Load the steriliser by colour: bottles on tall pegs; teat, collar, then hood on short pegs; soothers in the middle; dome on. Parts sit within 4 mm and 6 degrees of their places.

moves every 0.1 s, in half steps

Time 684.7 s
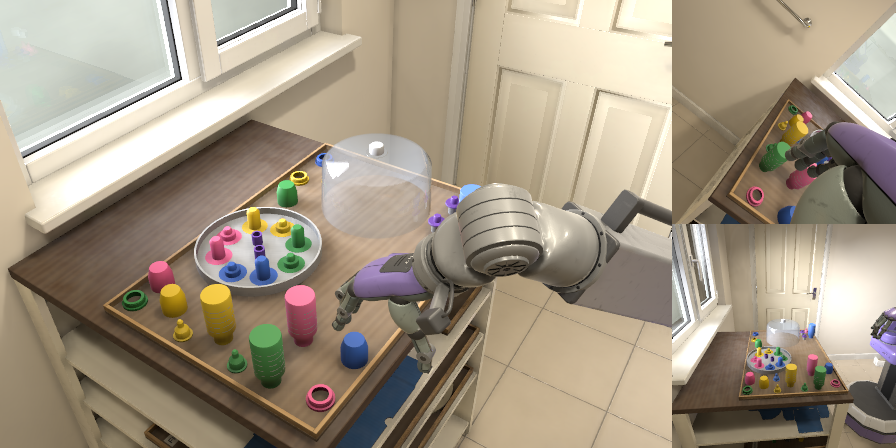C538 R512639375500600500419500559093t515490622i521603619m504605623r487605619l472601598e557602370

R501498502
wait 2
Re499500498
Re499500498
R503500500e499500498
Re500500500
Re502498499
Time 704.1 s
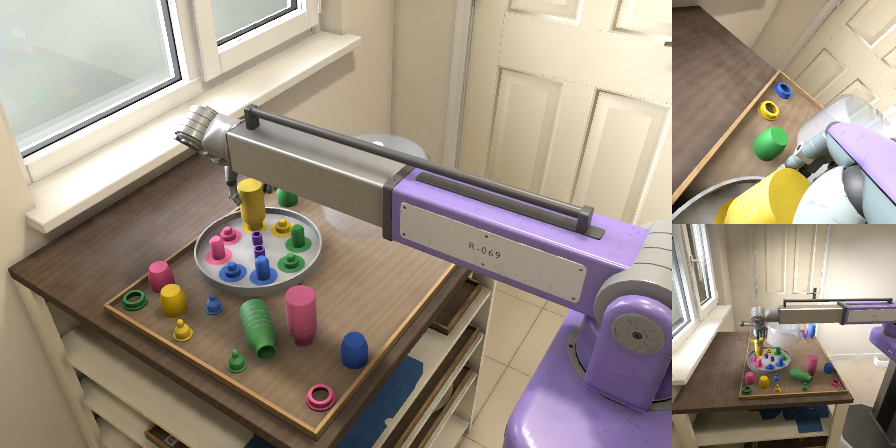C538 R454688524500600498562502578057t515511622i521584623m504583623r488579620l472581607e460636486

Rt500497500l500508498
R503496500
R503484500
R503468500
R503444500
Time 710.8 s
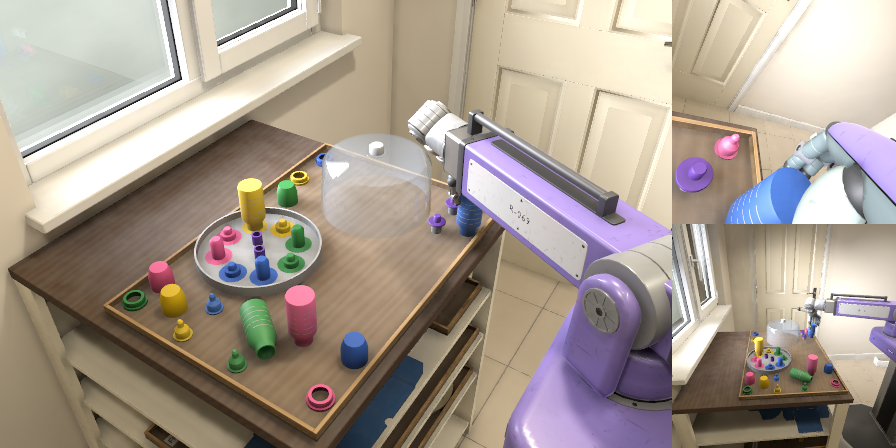C538 R568690518501600500595499532044t516518622i521577623m504577623r488573620l473575608e553639483

R501458499t500511498i500494500m501493499
R499430499t500509499i500496500m501494499
R491406497501498501500t500507499i500497500m500495499r500499500
R477390492501496501500t499505499i499498500
R459390485500492500500t499504500i499499500m500496500
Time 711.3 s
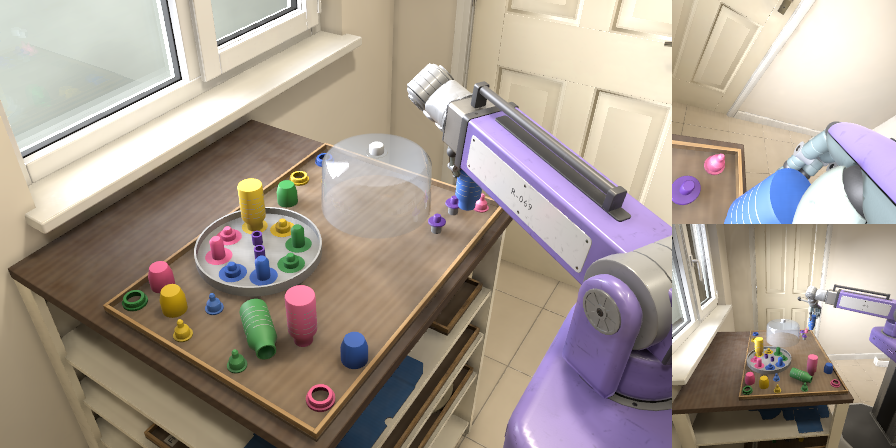C538 R565670517500600501594500534046t515517622i521578623m504577623r488572620l473573608e552624482

R436402477499486499500t499503500
R414418471499482501500t500502500i500499500
R400440465499480501500i501500500m500497499
R390460464499478501500i500501500
R383476463500476500500t500502500
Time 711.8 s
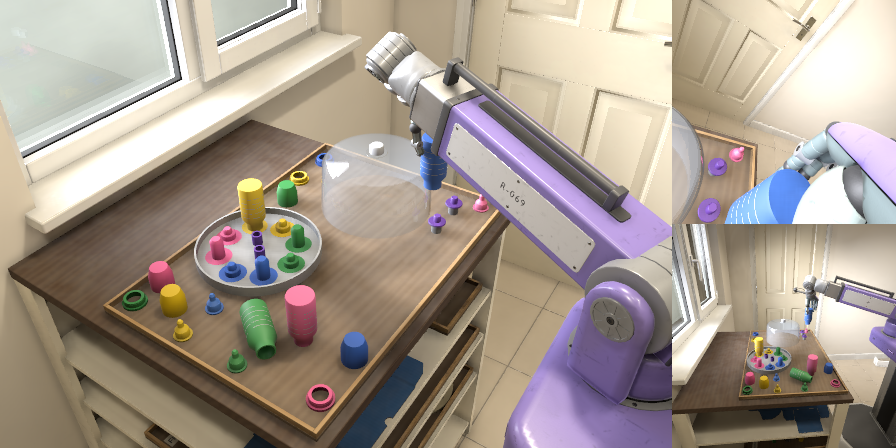C538 R543654510500600500588500548047t515515622i521578623m504577623r488572620l473573608e537610474

R382490462500476500500
R383500460500476500500t500505499i500499500m500496499
R385510462499476501500t500507499i500498500
R385516462499476501500t500509498i500496499m500496499
R382522462500476503500t500507499i500497500
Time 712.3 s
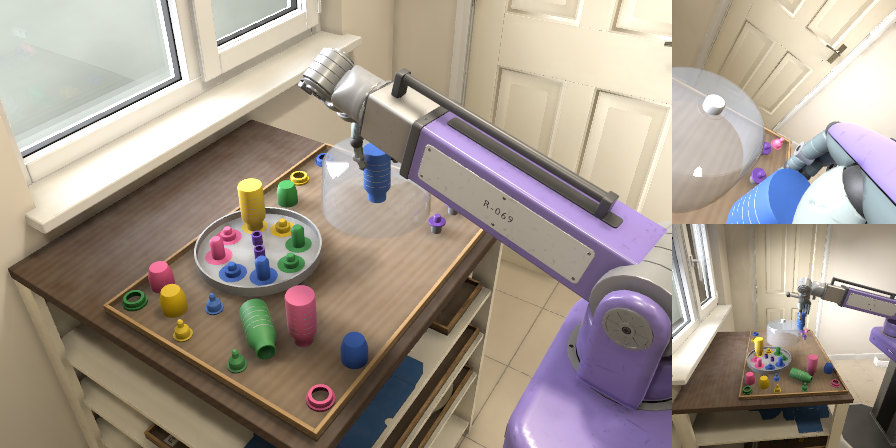C538 R515655501501600500576499564046t515516622i521577623m504577623r488571620l473573608e516610464

R385526462500478503500m500495499r500499500l500499500
R386528463499478501500t500506499
R386532463499478501500t499505500
R389536463499476501500t499504500i500498500
R390540461500476503500t499504500i500499500
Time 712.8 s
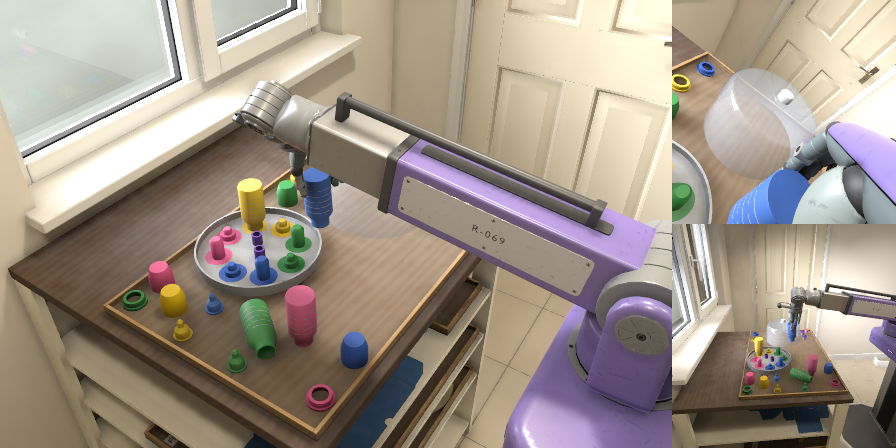C538 R487663492501600500563499578046t515515622i521577623m503576623r488571620l473572608e495615455

R390542464500476503500m501496500
R397540466499480501500t500504500i500501500
R407538470499482501500
R427532475499484501500t500503499
R446526481500488503500m500497499
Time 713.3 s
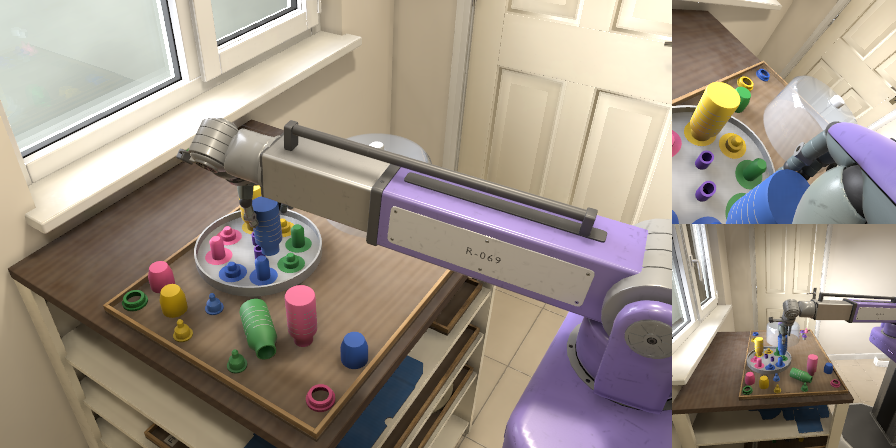C538 R464672484501600500550500587047t515515622i521578623m504576624r488571620l472572608e477623448

R467514488500492503500
hold
R500500500
hold
hold
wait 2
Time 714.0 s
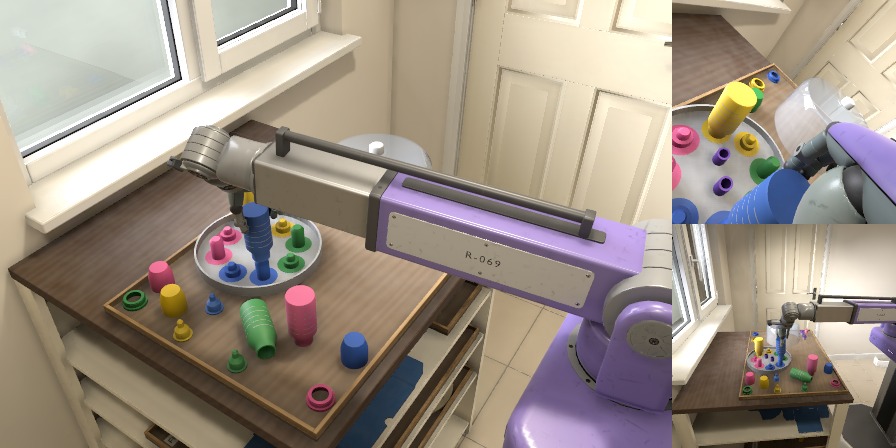C538 R461674483500600500548500588047t515515622i521578623m504577623r488571620l472572608e474625446

hold
R504496501
hold
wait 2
R504518501503500503500
R507536501504500507500
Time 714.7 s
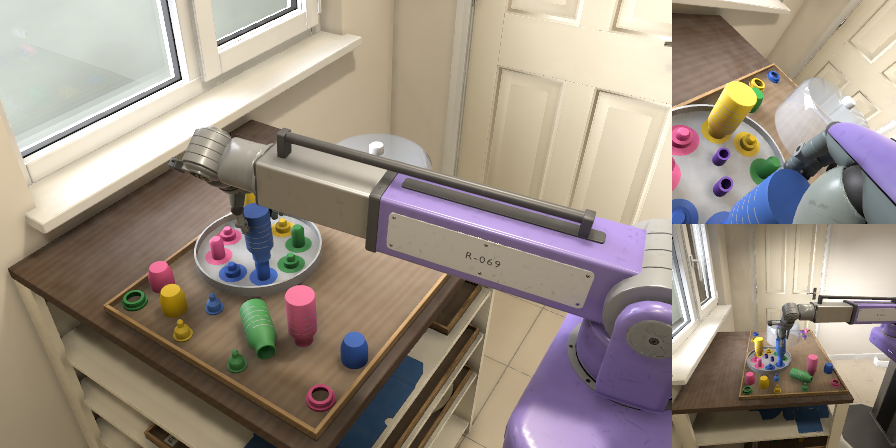C538 R462676484499600501548500588047t515515622i521578623m504577623r488571620l472572608e475626446

R507546501
R504540501
R503536500
R503528500
R503520500
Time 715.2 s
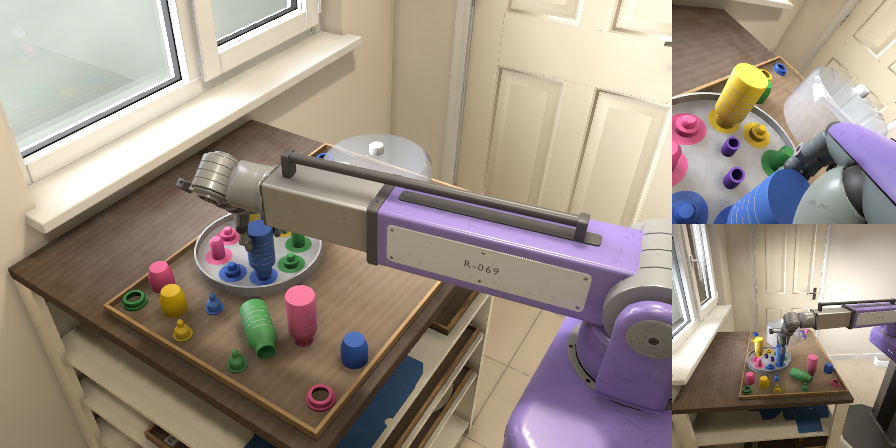C538 R462685484497600502548500588047t515515622i521578623m504577623r488571620l472572608e477634446

R501514501
R501510501
R503506500t500502500m500497500
R503502500t500501500m500499500
R503500500t500499500m500501500
Ri500501500r500501500l500501500
